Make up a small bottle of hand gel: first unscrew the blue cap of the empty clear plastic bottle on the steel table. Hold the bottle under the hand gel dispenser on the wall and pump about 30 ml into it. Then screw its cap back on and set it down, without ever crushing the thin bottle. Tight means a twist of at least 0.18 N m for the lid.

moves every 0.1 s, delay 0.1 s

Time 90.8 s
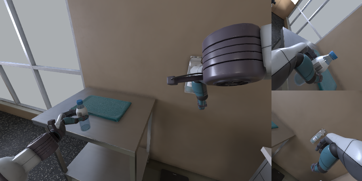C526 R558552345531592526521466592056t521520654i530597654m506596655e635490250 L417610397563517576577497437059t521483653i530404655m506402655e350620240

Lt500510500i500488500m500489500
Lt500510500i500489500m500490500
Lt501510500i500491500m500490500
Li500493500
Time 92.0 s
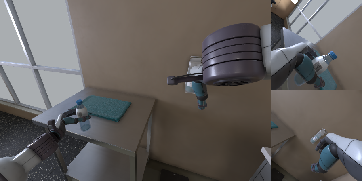C526 R558552345531592526521466592056t521520654i530597654m506596655e635490250 L417610397563517576577497436097t521501653i530384655m506384655e350620240

L497500496
L494499493
L488498486
L483498479e491489473
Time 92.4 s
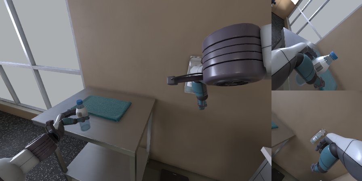C527 R558552345530592526521466592056t521520654i530597654m506596655e635490250 L416610395563517576577497437097t521501653i530384655m506384655e350620238

L478495474
L476490472
L476485472
L478480475e488476469
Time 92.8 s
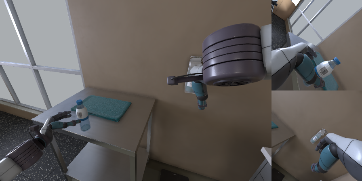C526 R558552345530592526521466592056t521520654i530597654m506596655e636490250 L407608385563517576577497436097t521501653i530384655m506384655e346614224

L480477478e487473474
L483476480
L488481485
L493488491
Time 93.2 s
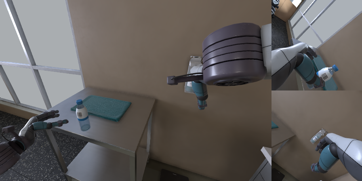C526 R558552345530592526521467592056t521520654i530597654m506596655e636490250 L399598374563518575577496436097t521501653i530384655m506384655e341603212

L496495496
hold
hold
hold
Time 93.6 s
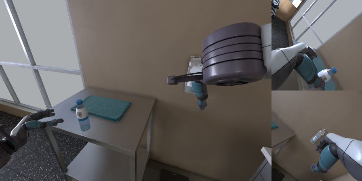C526 R558552345530592526521466592056t521520654i530597654m506596655e635490250 L396595372563517575577497436097t521501653i530384655m506384655e340600209

hold
hold
hold
hold
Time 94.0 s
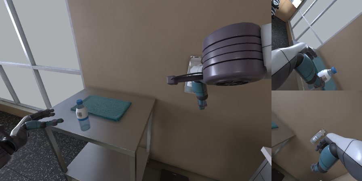C526 R558552345530592526521466592056t521520654i530597654m506596655e635490250 L396595372563517576577497436097t521501653i530384655m506384655e340601209

hold
hold
hold
hold
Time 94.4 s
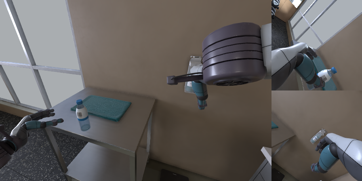C526 R558552345530592526521466592056t521520654i530597654m506596655e635490250 L396595372563517576577497436097t521501653i530384655m506384655e340601209

hold
hold
hold
hold
